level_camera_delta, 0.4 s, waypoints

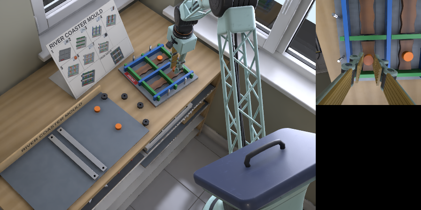R 216 1411 1178, 0 100 0, -53 0 85, 26. Camera 2289, 8 83 56, 100 -9 0

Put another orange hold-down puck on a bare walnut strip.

R500519500500500500474
